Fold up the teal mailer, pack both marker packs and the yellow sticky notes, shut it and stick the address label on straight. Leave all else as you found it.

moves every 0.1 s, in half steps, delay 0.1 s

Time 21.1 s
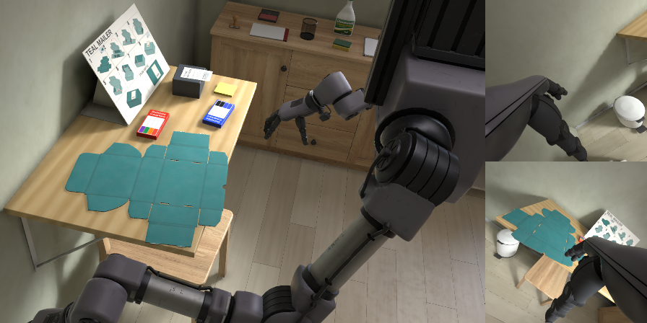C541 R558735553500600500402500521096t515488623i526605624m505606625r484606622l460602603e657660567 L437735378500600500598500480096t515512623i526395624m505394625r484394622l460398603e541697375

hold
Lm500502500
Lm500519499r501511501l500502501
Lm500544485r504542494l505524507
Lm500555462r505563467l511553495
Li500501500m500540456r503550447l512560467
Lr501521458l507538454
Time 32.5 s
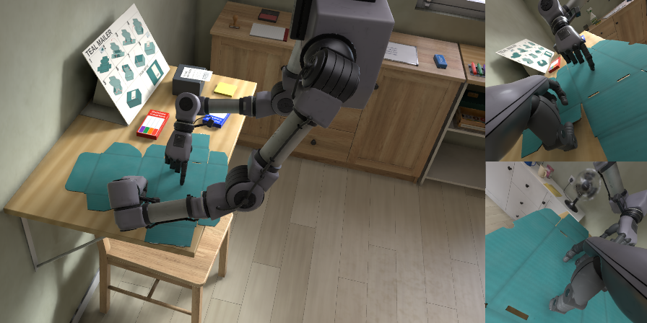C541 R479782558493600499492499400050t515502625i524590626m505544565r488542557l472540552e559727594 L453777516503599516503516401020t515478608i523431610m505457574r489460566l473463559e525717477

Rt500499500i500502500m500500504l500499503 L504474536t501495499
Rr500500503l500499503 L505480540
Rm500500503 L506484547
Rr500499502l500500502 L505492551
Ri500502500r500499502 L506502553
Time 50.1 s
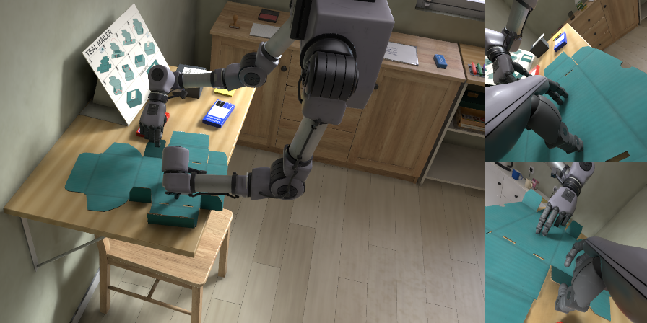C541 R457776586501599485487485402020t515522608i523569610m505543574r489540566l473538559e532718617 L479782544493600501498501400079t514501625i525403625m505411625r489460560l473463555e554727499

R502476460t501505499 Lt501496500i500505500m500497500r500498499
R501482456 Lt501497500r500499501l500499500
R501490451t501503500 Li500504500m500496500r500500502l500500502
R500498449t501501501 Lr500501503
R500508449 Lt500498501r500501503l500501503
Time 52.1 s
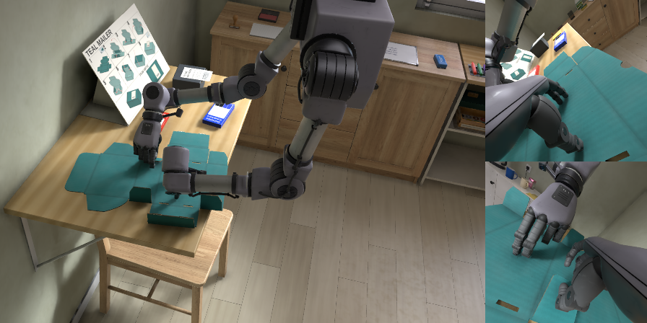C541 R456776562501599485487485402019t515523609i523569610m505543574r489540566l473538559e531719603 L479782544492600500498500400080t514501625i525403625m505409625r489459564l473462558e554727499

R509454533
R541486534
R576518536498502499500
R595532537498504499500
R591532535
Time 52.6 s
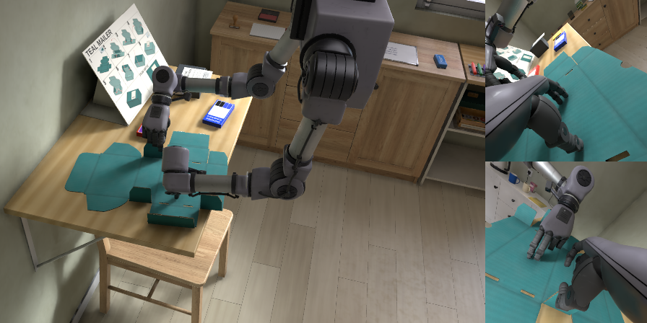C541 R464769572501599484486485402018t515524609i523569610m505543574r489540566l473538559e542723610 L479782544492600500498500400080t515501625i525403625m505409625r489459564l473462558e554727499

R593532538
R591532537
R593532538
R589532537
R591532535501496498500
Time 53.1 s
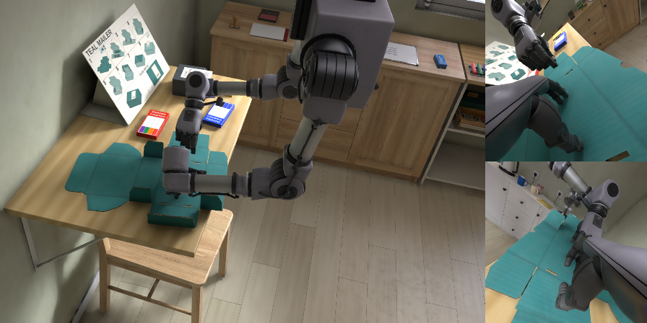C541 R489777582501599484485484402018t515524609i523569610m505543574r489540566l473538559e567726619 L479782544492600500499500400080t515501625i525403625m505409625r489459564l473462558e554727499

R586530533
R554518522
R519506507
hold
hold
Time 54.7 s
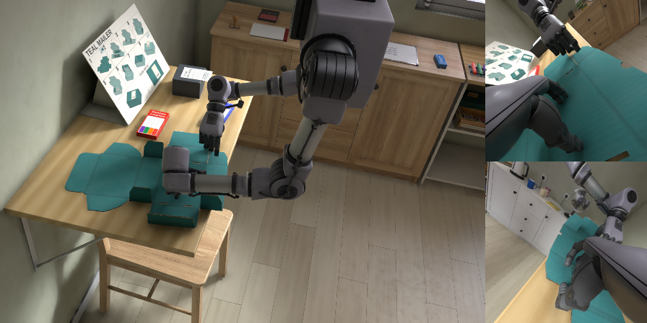C541 R506784588502599484487485402018t515524609i523569610m505543574r489540566l473538559e581724625 L479782544492600501499500400080t514501625i525403625m505409625r489459564l473462558e554727499

R500504489
R501502485
R501500485
R501498492
R501492496
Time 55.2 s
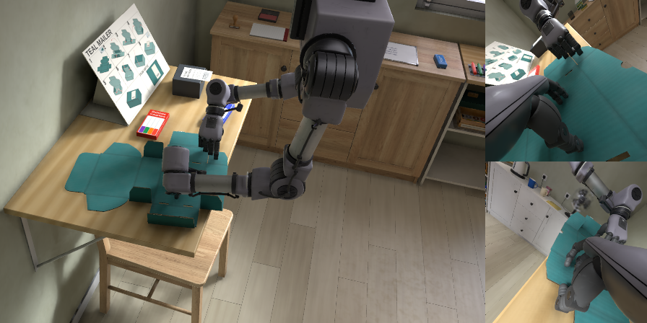C541 R506786586502599485488485402020t515521609i523569610m505543574r489540566l473538559e580724623 L479782544492600501498501400080t514501624i525404625m505409625r489459564l473462558e554727499

R501482496t501504499
R502474494t501505498
R500468487
R501464481t501506498
R501462475
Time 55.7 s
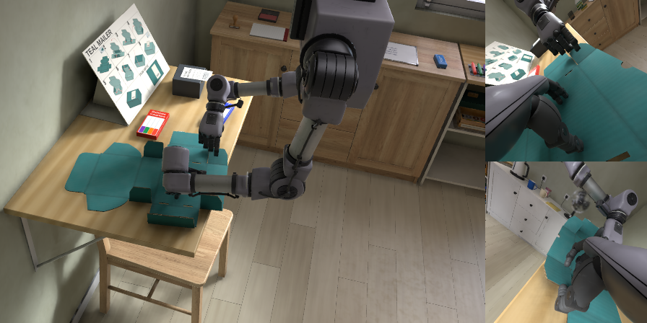C541 R505781585502599485488485402021t515521609i523569610m505543574r489540566l473538559e581724623 L479782544492600501498501400080t514501624i525404625m505409625r489459564l473462558e554727499

R500466470t500507498
R500472464
R502478460t500506499
R499482455
R500488453
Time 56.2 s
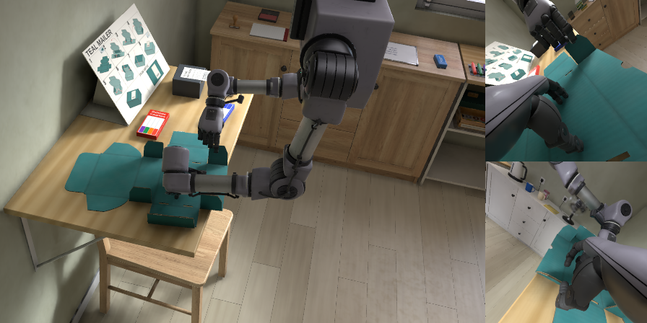C541 R505772578501599485488485402016t516526606i523569610m505543574r489540566l473538559e581725619 L479782544492600501498501400080t514501624i525404625m505409625r489459564l473462558e554727499

R499498451t500500501
R500508449
R500518453t500497502
R502528460t499496503
R501536468t499494503
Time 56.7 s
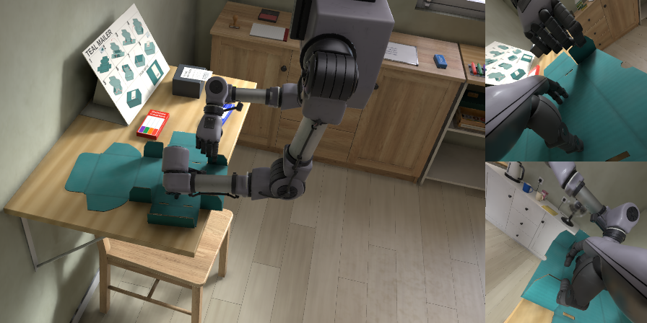C541 R504771565502599484488485402012t516529606i523569610m505543574r489540566l473538559e581727606 L479782544492600501498500400080t514501625i525403625m505409625r489459564l473462558e554727499

R501536475499500502500
R499534478t500497501
R501534481
R501530485
R502524490
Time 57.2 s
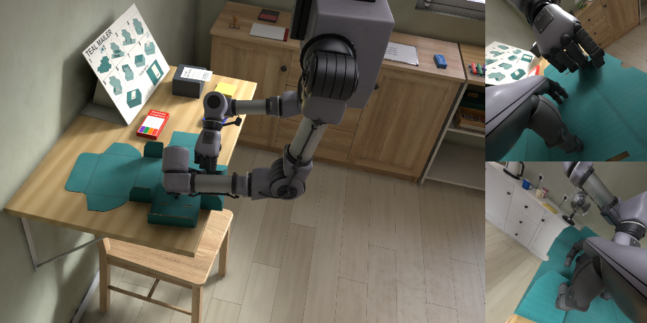C541 R504781558501599484488485402019t515523609i523569610m505543574r489540566l473538559e580727598 L479782544492600501498500400080t514501625i525403625m505409625r489459564l473462558e554727499

R502514494
R503502499
R502484505
R503462514t500501500
R502446524
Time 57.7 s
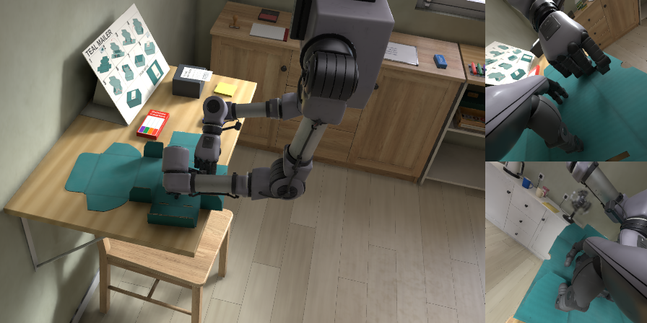C541 R504782557501599484488485402019t515523609i523569610m505543574r489540566l473538559e580727598 L479782544492600501498500400080t514501625i525403625m505408625r489459564l473462558e554727499

R502440529t500501499
R503444533
R500454536
R483476558499494497500
R466498581499492497500
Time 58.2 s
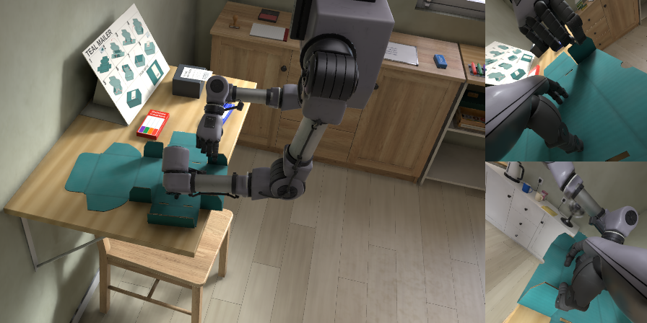C541 R504768565501599484488485402018t515524608i523569610m505543574r489540566l473538559e581727606 L479782544492600501498501400080t514501625i525403625m505409625r489459564l473462558e554727499

R458508593501492498500
R459514596
R459518594
R461522590
R461526590500504500500
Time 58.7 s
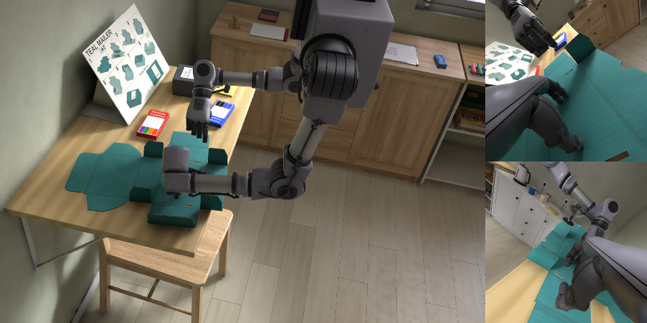C541 R494769589503599484493484402018t515524608i523569610m505543574r489540566l473538559e568724627 L479782544492600501498501400080t514501625i525404625m505409625r489459564l473462558e554727499

R463534584500506500500
R469554572501506503500
R475564557503506503500
R489544530
R499516508
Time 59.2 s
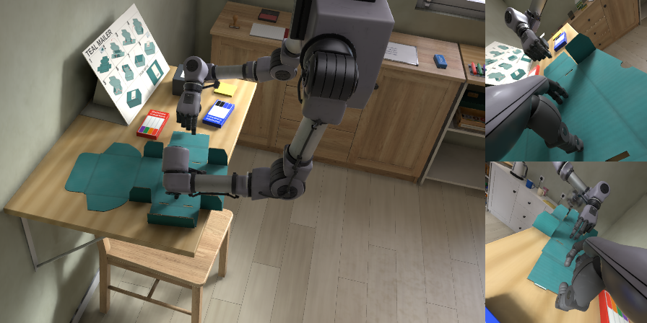C541 R484781610502599483488484402018t515524608i523569610m505543574r489540566l473538559e558720636 L479782544492600501498501400080t514501625i525404625m505409625r489459564l473462558e554727499

hold
hold
R500514500
R501524498500502500500
R503518492
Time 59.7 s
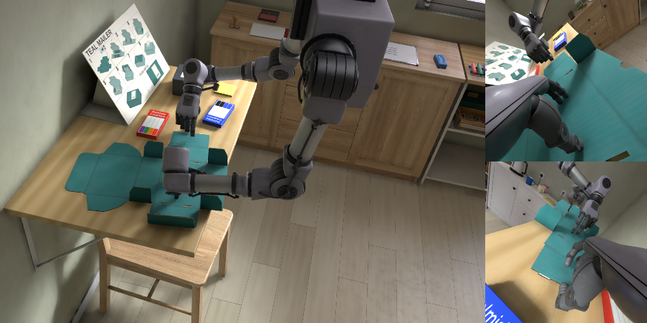C541 R484784612501599484488485402018t515524608i523569610m505543574r489540566l473538559e557720636 L479782544492600501498501400080t514501625i525404625m505409625r489459564l473462558e554727499

R502506488
R500502487
R500500487
R503494492
R503488497t500502500
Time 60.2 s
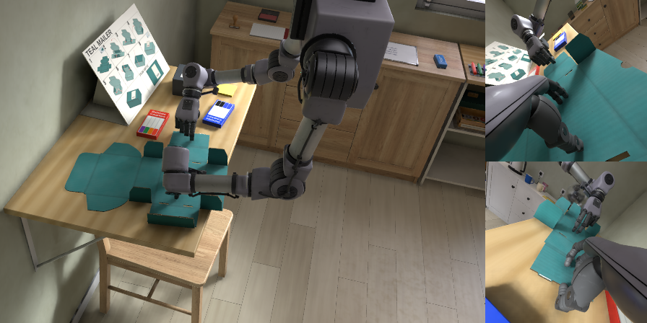C541 R484786610501599485487485402020t515522608i523569610m505543574r489540566l473538559e557720634 L479782544492600501498501400080t514501625i525404625m505409625r489459564l473462558e554727499

R501478496
R500472494t501503499
R500464487t501504499
R501462481
R501464475t501505499
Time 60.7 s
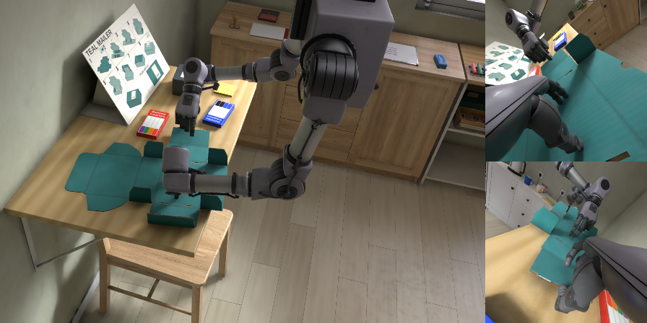C541 R484780608501599485487485402021t515521609i523569610m505543574r489540566l473538559e559720635 L479782544492600501498501400080t514501624i525404625m505409625r489459564l473462558e554727499

R502466467t501506498
R501470458t501507498
R499476455
R500482449t501507499
R499490444t501506499
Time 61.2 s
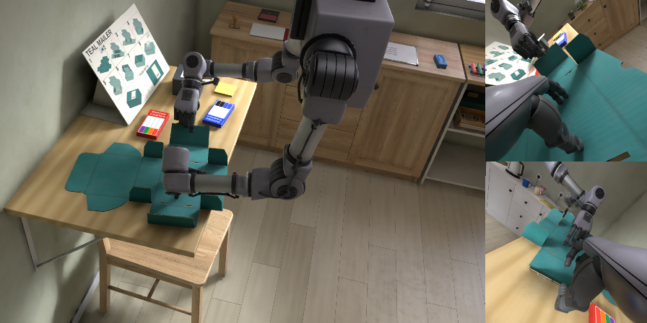C541 R483770600501599485487485402019t516523607i523569610m505543574r489540566l473538559e560721633 L479782544492600501498501400080t514501624i525404625m505409625r489459564l473462558e554727499

R499502444
R500510447
R501520451t500500502
R501530458t499498503
R500538464t499496504
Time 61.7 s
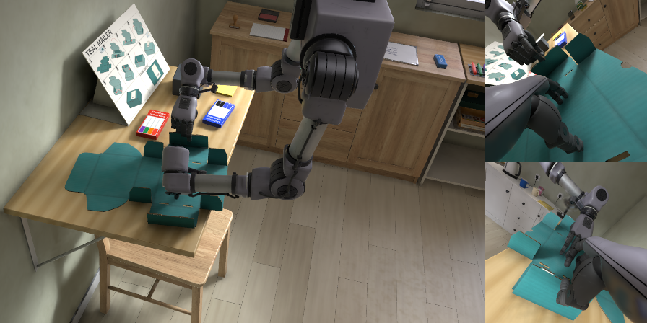C541 R482770587501599484487485402012t516530605i523569610m505543574r489540566l473538559e559724623 L479782544492600501498501400080t514501625i525404625m505409625r489459564l473462558e554727499

R502538471t499495503
R501528479t500496502
R502512490t500496501
R501478509
R501450526t500497501
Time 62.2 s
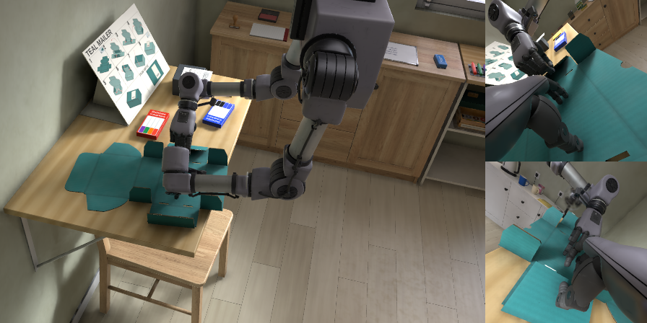C541 R482778580501599484487485402017t516524609i523569610m505543574r489540566l473538559e559726616 L479782544492600501498501400080t514501625i525404625m505408625r489459564l473462558e554727499

R502440535t500499500
R504446536
R506458543t500501499
R509470550t500502499
R510474555
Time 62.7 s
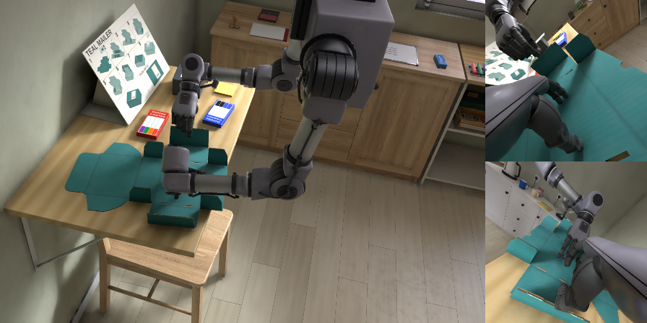C541 R483764589501599484487485402020t515522609i523569610m505543574r489540566l473538559e560724626 L479782544492600501498501400080t514501625i525404625m505408625r489459564l473462558e554727499

R509478550
R506488530
hold
R502500501
hold
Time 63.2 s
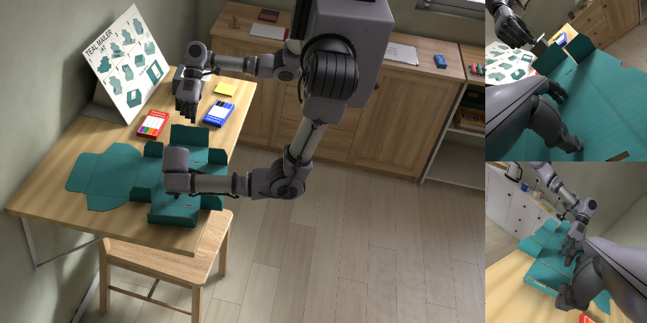C541 R484759599501599484487484402018t516523609i523569610m505543574r489540566l473538559e561720635 L479782544492600501498501400080t514501625i525404625m505408625r489459564l473462558e554727499

hold
Rt500498503i500504505m500500504
Rt499489512i501515514m500505523
Rt499475515i502528515m500528544
Rt500470510i502527508m500552543
Rt501478503i502519500m500555526
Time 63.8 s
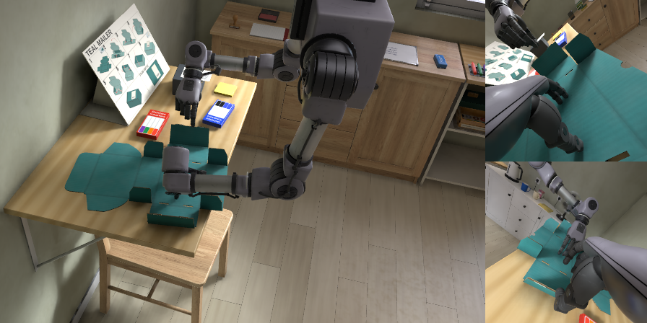C541 R484759599501599484487484402041t514512621i524587624m505549600r489540566l473538559e561720636 L479782544492600501498501400080t514501625i525404625m505408625r489459564l473462558e554727499

Rm500534506
Rt500495499m500516500
hold
hold
R504514506511496504500t500506501i499494501m500496500
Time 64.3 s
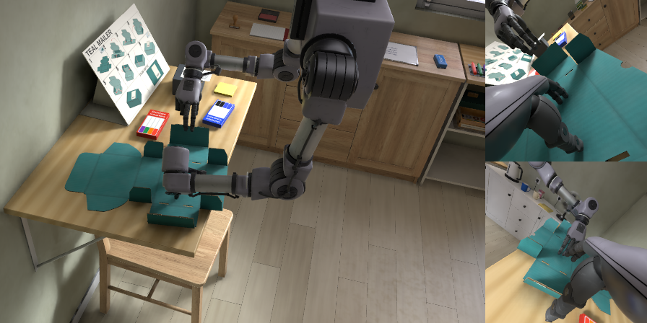C541 R484759599501599484487484402096t515489623i526605624m505605625r489540566l473538559e561720636 L479782544492600501498501400080t514501625i525404625m505408625r489459564l473462558e554727499

R507528511520494509500t500510501i499491501m500492500
R507542509520494509500t500512501i499489501m500490500
R507552509519494507500t500512500i499490500m500490500
R504548506511496504500t500511500i499490500m500489500
R504534501t500511500i499489500m500489500
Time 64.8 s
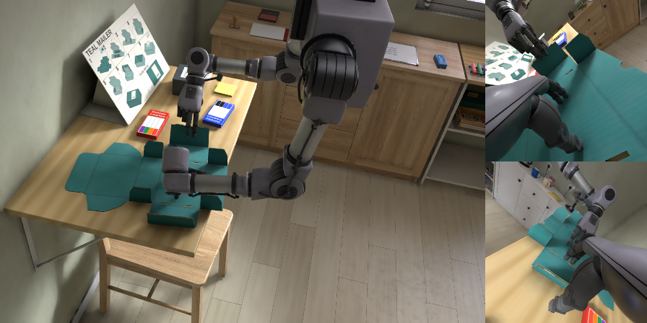C541 R485768602496600499492498400078t515502624i525593625m505595625r489540566l473538559e564721634 L479782544492600501498501400080t514501625i525404625m505408625r489459564l473462558e554727499

R502518494502500501500t500511500i499489500m500489500
R500504487t500511500i499489500m500489500
R499498485t500511500i499489500m500489500
R501498485t500510500i499489500m500489500
Rt500509500i499489500m500489500
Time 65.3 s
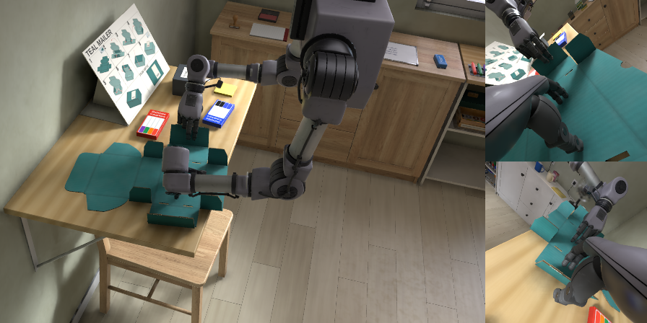C541 R485772600495600501493500400043t515519624i523575625m505577625r489540566l473538559e564722631 L479782544492600501498501400080t514501625i525404625m505408625r489459564l473462558e554727499

Rt500509500i499489500m500489500
Rt500508500i499494500m500493500
Rt500503500i499494500m500495500
Rt500503500i499494500m500495500
Rt500504500i499494500m500495500
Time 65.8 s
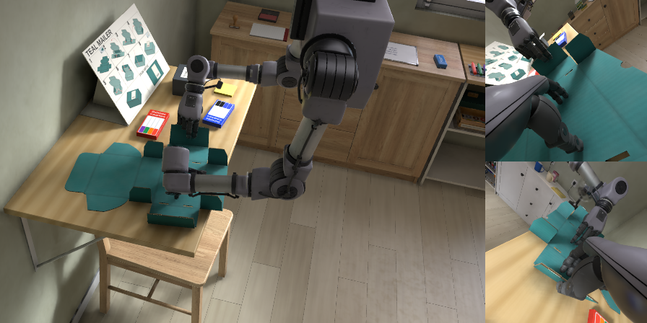C541 R485772599495600501493500400017t515531624i522562626m505563625r489540566l473538559e564723630 L479782544492600501498501400080t514501625i525404625m505408625r489459564l473462558e554727499

Rt500505500i499493500m500495500
Rt500505500i499494500m500495500
R501500498t500505500i500495499m500495500
Rt500506500m500495500
Rt500502500m500497500
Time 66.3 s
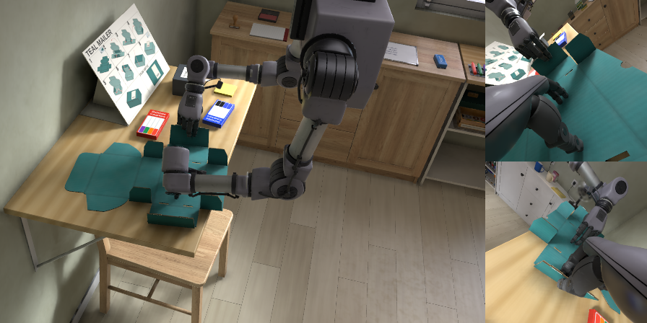C541 R485772599495600501493500400004t515535625i521552626m505555625r489540566l473538559e564723630 L479782544492600501498501400080t514501625i525404625m505408625r489459564l473462558e554727499

Rt500506498i500495499m500499499r500500499
Rt501511495i499492497m500497497r500500497l500500497
Rt501515494i499490496m500495496
Rm500496498r500500497
Rt502514495r500500497l500500498
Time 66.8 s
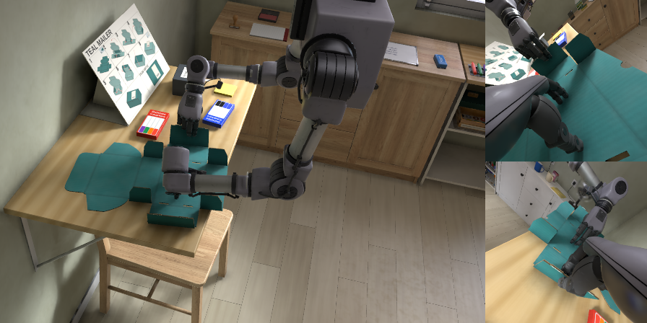C541 R485772599495600501493500400000t515538624i521551625m505552624r489540564l473538557e564723630 L479782544492600501498501400080t514501625i525404625m505408625r489459564l473462558e554727499

Rm500496499l500500498
Rr500500497l500500498
hold
Rr500501497l500501498
R501492498
R502480494
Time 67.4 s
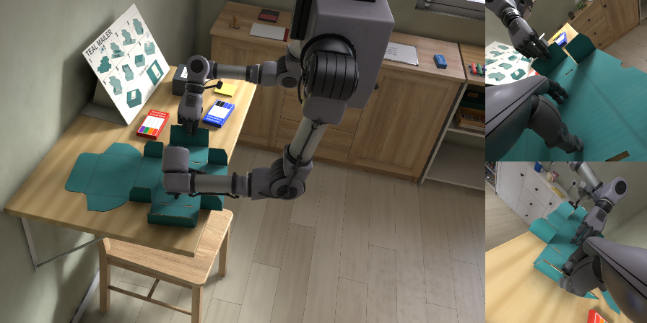C541 R485772599495600501493500400000t515538624i521551625m505552624r489540559l473538554e564723630 L479782544492600501498501400080t514501625i525404625m505408625r489459564l473462558e554727499

R502468490i499490497r500501498l500501498
R500460483
R500456477502500501500
R499454468504500499500
R499454461507500498500
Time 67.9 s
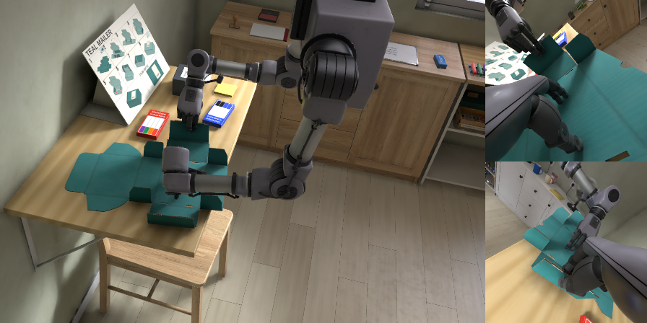C541 R485763595494600501493501400000t515538624i521551626m505552625r488542556l472540551e563723629 L479782544492600501498501400080t514501625i525404625m505408625r489459564l473462558e554727499

R498458452509500499500
R498466448509500499500
R499472444509500499500
R499480444509500499500
R498488448509500499500
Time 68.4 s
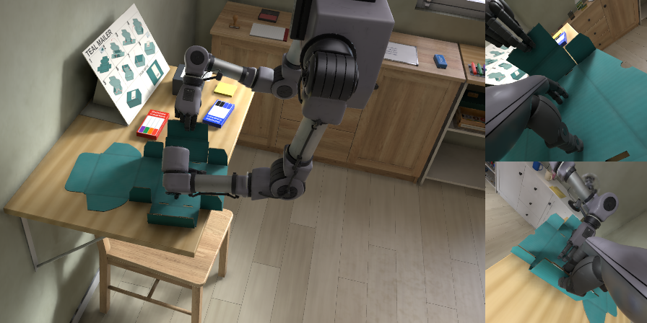C541 R485754582495599509493509401000t515538624i521551626m505552625r488542556l472540551e559726615 L479782544492600501498501400080t514501625i525404625m505408625r489459564l473462558e554727499

R499492463507500498500t501507498i500495498m500498499
R500494483t501500500i500501500m500499500
Rt500499500m500501500
hold
Rt500501499i500503501m500502500
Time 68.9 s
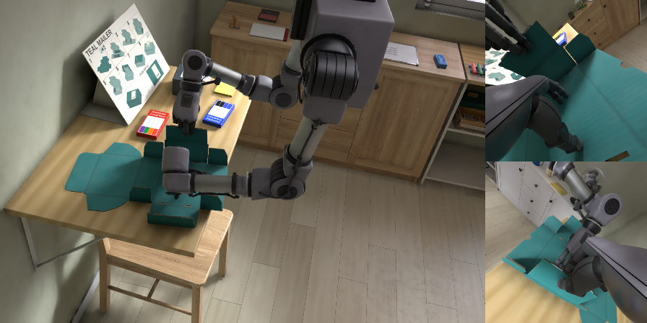C541 R484752575496599514493514401002t515534625i521550625m505552625r488542556l472540551e558727604 L479782544492600501498501400080t514501625i525404625m505408625r489459564l473462558e554727499

Ri500506501m500502500
Rt500498499i501509500m500506500
Rt500493499i501515499m500509500r500499505l500499504
Rt500491500i501514500m500509501r500498506
Rt500494501i501508500m500506501r500499507l500499505
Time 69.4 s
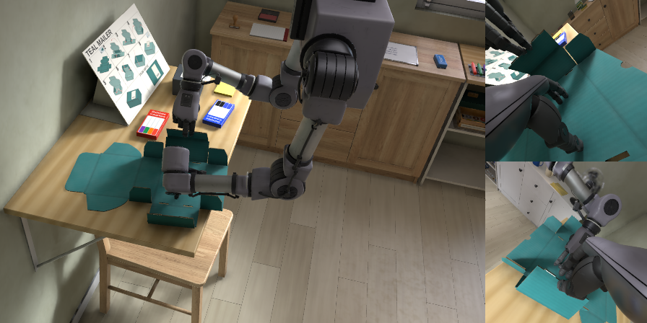C541 R484752575496599514493514401012t515532624i521558626m505558625r488542557l472539552e557727604 L479782544492600501498501400080t514501625i525404625m505408625r489459564l473462558e554727499

Rt500498501i500501500r500499505l500499504
Rt500501500r500500504l500499504
R502498511496500501500t500499500i500502500m500504500
R504492531487500502500t500495500i501506500m500507500
R506486547479500499500t500495500
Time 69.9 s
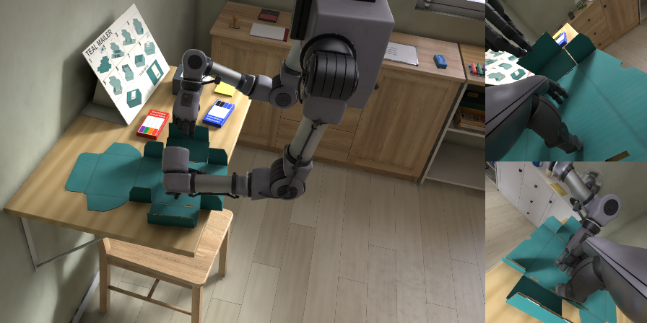C541 R484752575496599513493513401024t515526624i522566626m505565626r489540566l473538559e558727605 L479782544492600501498500400080t514501625i525403625m505408625r489459564l473462558e554727499

R506484549477500498500t500498500
R519482537487500502500
R544480518502500505500
R562494495512500507500
R561522478514500509500
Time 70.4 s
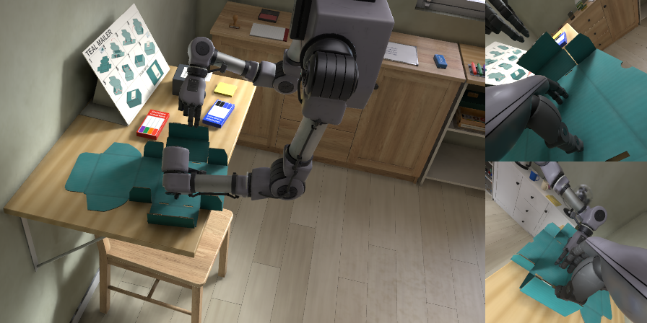C541 R489747585494600501493501400034t515523624i523571626m505571626r489540566l473538559e563725624 L479782544492600501498501400080t514501625i525404625m505409625r489459564l473462558e554727499

R558540470511500510500
R558546468512502513500
R557548467513502511500
R555546467514502509500
R543546475512502509500
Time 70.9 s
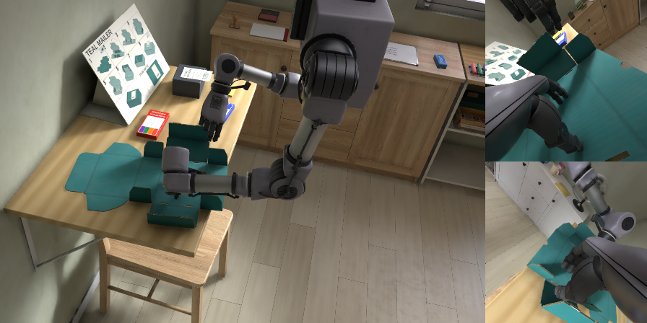C541 R504757578484598514491512401034t515523625i523571626m505571626r489540566l473538559e585726611 L479782544492600501498501400080t514501624i525404625m505408625r489459564l473462558e554727499

R523548489
R504550499
R500552500
R501538498t500505500i500495500m500496500
R501518496t500506500i499494500m500494500
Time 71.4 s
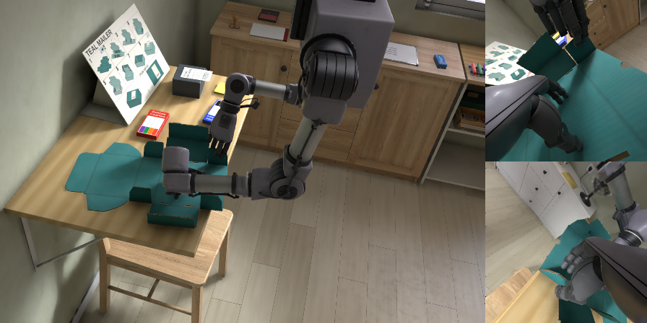C541 R510770575480596519489517402034t515523625i523571626m505571626r489540566l473538559e596724602 L479782544492600501498501400080t514501625i525404625m505408625r489459564l473462558e554727499

R501504496t500506500i499494500
Rt500505500i499493500m500494500
Rt500504500m500495500
Rt500503499i500497499m500498499
Rt501508498i500495498m500495498r500500498l500500499
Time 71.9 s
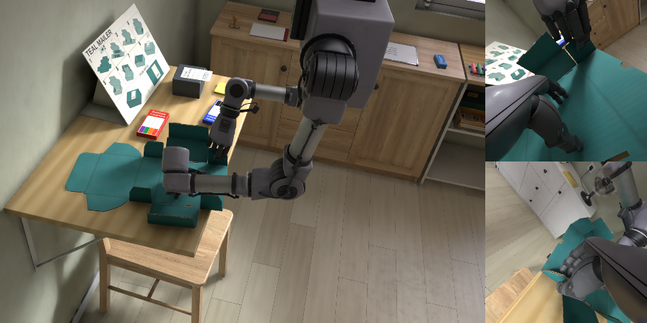C541 R510772574480596519489517402017t515531625i522562626m505563626r489540566l473538559e596724601 L479782544492600501498501400080t514501625i525404625m505408625r489459564l473462558e554727499

Rt500502500i500496500m500497500r500500501l500500501
Rt500502501m500496501r500500501
Rt500501501i500497501m500497501r500500501l500500501
Rt500504500i499495500m500495500
Rt500505500i499494500m500494500
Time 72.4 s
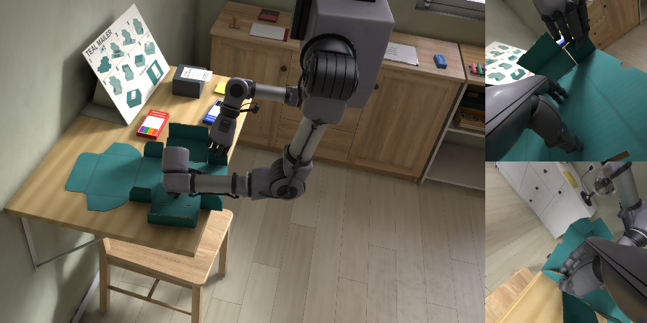C541 R510772574480596519489517402007t515535625i521557626m505557626r489540566l473538560e596724601 L479782544492600501498501400080t514501625i525404625m505408625r489459564l473462558e554727499

Rt500505500m500495500
Rt500502499i500497499m500499499
Rt501508497i500496498m500498498r500500498l500500498
Rt501514495i500494497m500495497r500500497
Rt502515495i499493497m500494497r500500497l500500497
